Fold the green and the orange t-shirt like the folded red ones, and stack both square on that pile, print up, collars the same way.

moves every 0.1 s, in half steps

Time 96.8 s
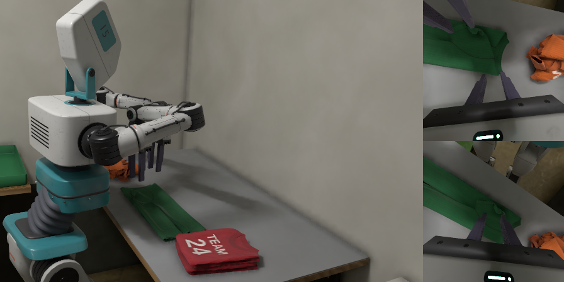C516 R435661658503600502421502561040e487582606 L448663694497600498425499566042e381595724

R457512540504528498500 L507508505498526501500
R460512541504528498500 L505508506498526501500
R464514541504526498500 L504510505498526501500
R470514539504524498500 L504512503498524501500
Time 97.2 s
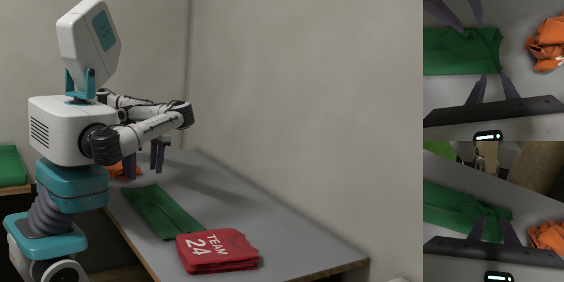C516 R427664667505600502435502576040e478583617 L449665696495600497440500580042e382596724

R473516537504524500500 L503514501498522501500
R477522535503520501500e468506526 L503520501498516501500
R481532534502514499500e468514526 L501528502498510501500
R483546530502510499500e472526525 L500542500500504500500
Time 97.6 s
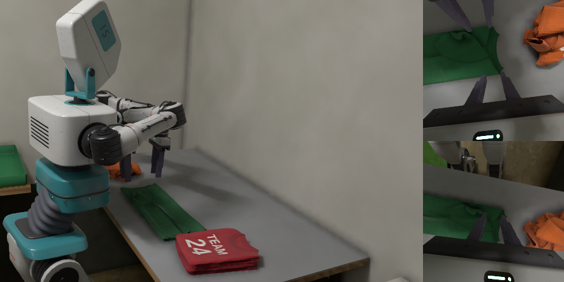C516 R421670676506600503448501586040e471586623 L450670696494600496451500587042e383599723

R485552525501508502500e478530519 L499550498
R493534517e489520510 L500534500
R496512506
R500500500502500499500 L500500500
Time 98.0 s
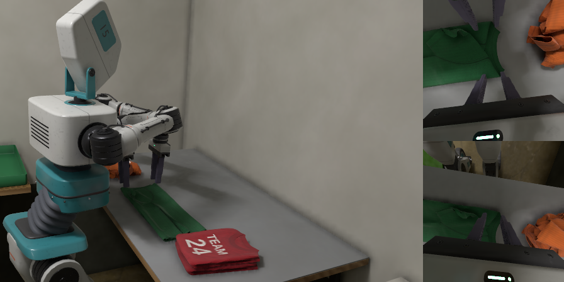C516 R419676679506600503451500587040e467590626 L450676696494600496451500587042e383602723

hold
R500500500
hold
R500508500 L500506500
R502514499 L497514499
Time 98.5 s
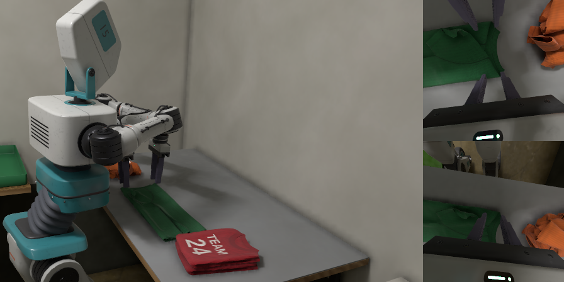C516 R419677679506600503451500587040e467590626 L450677696494600496451500587042e383602723

R504518498499500503500 L497520499502500499500
R504520498 L497520499
R504520498 L499520498e500500500
R504518498 L498518501
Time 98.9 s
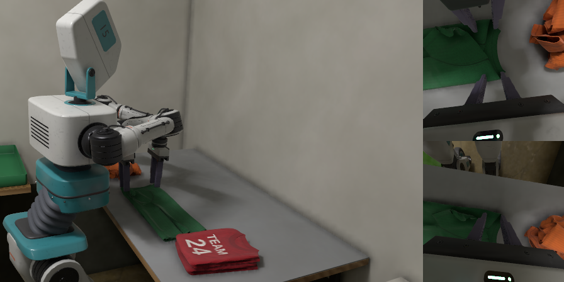C516 R420681678505600503451500587040e468593626 L449681696495600497451500587042e383603723

R501510497 L500510500
hold
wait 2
R500502500
L500504500
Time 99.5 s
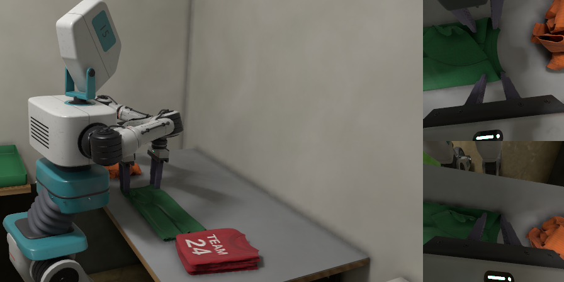C516 R420682678505600503451500587040e468594626 L449682696495600497451500587042e383604723

R500504500 L500506500
L498506501
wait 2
R501504502 L500506500500500500500
hold
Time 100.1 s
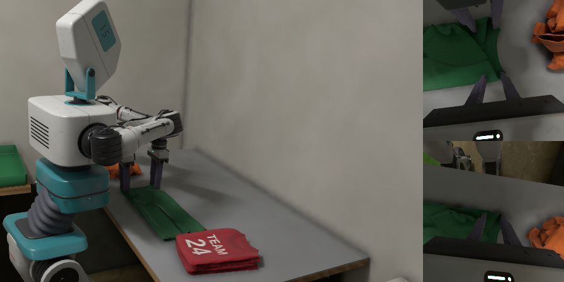C516 R420683678505600503451500587040e468594626 L449683696495600497451500587042e383604723

R500504500 L498504501
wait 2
R502504499501500502494 L499504498500500500493
R503502496 L501506497
R503502496500500500490 L503506496501500502490
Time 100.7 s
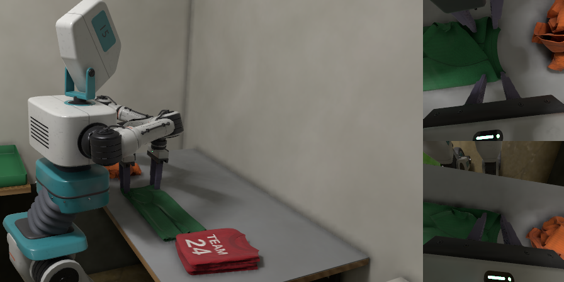C516 R420683678504600503451500587040e469594625 L449683695496600497451501587042e382604723

R503504496500500500490 L502506495501500502490
R504504494500500500490 L500506496501500502490
R502504495500500500490 L502506495
R505504496500500500490 L501506497500500500492
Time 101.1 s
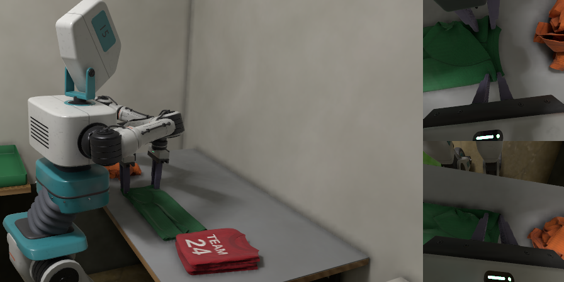C516 R421683677505600503451500587030e469594625 L450683694495600497451500587022e384604723

R505504496500500500490 L502506495
R505504496 L502506495501500502494
R503504496500500500490 L502504495501500502500
R505504496500500500490 L501506497501500502495
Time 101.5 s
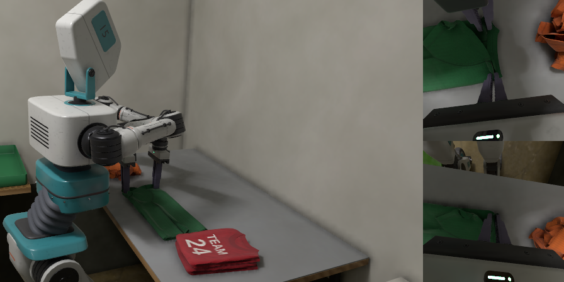C516 R421683676505600503451500587011e470594624 L450683693495600497451500587007e384604723

R504504494500500500495 L502506495500500500500
R502504495500500500495
R501504497500500500495
R502506499
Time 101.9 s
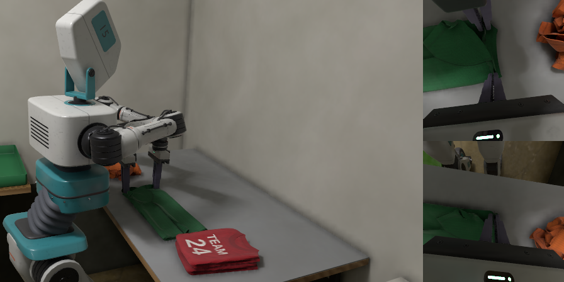C516 R422683675504600503451499587004e471594624 L451683693496600497451500587004e385604722

hold
R502504499
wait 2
R502488495 L504486494499500503500
R505470491497498499500 L507468488
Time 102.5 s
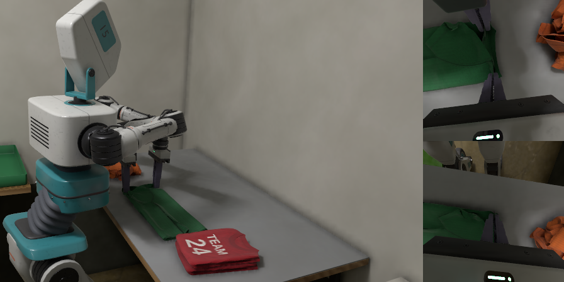C516 R422681675505600503451500587004e471593623 L451681692495600497450500587004e385604722

R508458489 L512458483499500503500
R509456487 L511456481497502504500
R508456485 L512454483497500504500
R510454484497498499500 L512454483496498502500
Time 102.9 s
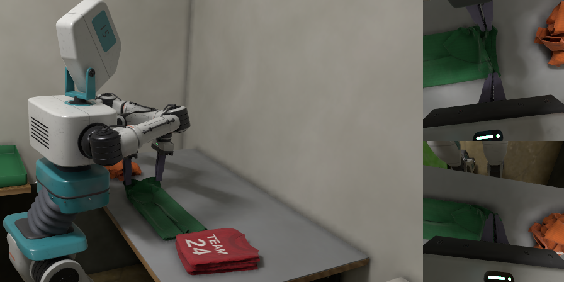C516 R424671672505600502450500587004e474588621 L454671688493600495450501587004e389600720

R511452481495498498500 L515452480497498499500
R512454479494498496500e504466489 L516452477496498497500e510474493
R516452477494498496500 L516452477494498496500
R517450474494498496500 L517450476494498496500
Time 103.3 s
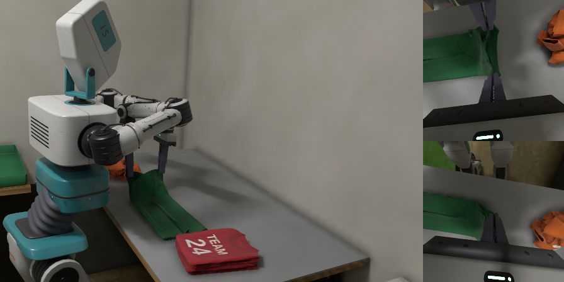C516 R427660667507600498449505586004e476581618 L457660683495599491449505586004e391595719

R518450473494498496500 L517450474495498498500
R522450472494498496500 L518450473495498498500
R521450470494498496500 L518450473494498496500
R520448468494498496500 L518448473494496496500
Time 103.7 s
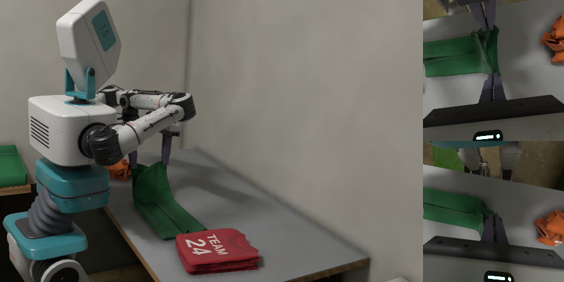C516 R432649661510599495448510585004e479575613 L461649678497599487448510585004e394591717

R522448467494498496500 L519448471494496496500
R524448466492496497500 L519448471494498496500e513470485
R524448466491494495500 L520448473496496495500e511472486
R524446466493492495500 L520448473493492495500e512480488
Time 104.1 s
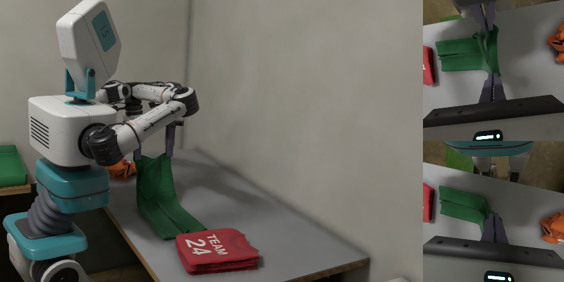C516 R437637653513599490445516582004e481570608 L465638671501599483445515582004e397586714

R526446466492492493500 L522448472492490493500e508480489
R529448464490490494500e501466475 L524448471492488493500e507478488
R528448462490490494500e494452465 L524448471492488493500e509478487
R530446461490490494500e488438457 L524448471490488494500
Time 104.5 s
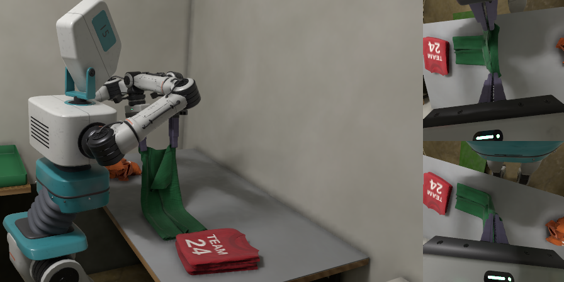C516 R443626645519597486440523577004e482562601 L470626665508597477439522576004e399581711

R530446461492488493500e482434453 L523446469490488494500
R532448460492488493500e481438451 L524446471492488493500
R532448460489490492500e483450455 L522448472492488493500
R532448460489490492500e478454455 L522448472492488493500
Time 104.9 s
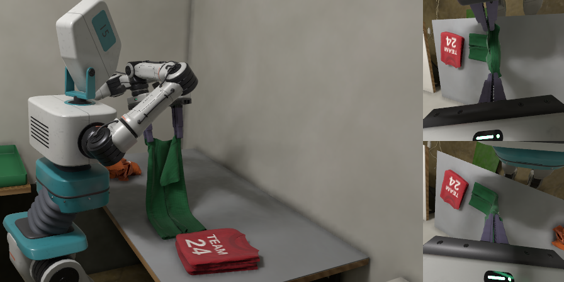C516 R450614637525595481436531570004e478549591 L475614659515595472434530569004e401576708

R531448463490488494500e474452450 L521450474491488491500
R531448463492488493500e469450448 L519450475491488491500
R532448465493486490500e470458452 L517448476491486491500
R534450464492484488500e480472458 L518450478490482489500
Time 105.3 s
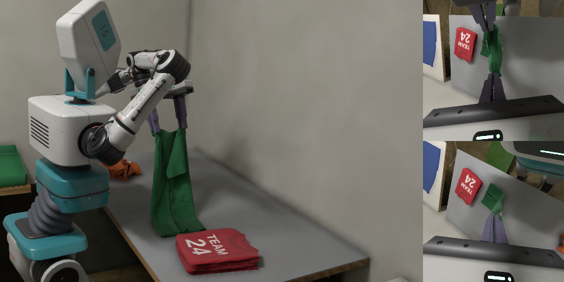C516 R457603629533592479431539561004e472539579 L479603653524592468430539560004e402572705

R536450465491482486500e479474457 L518450478491480486500
R538448464490482485500e478476455 L518448478491480486500
R539448461490480485500e490484456 L518448478493478486500
R539448461493480486500e500492458 L518448478493478486500
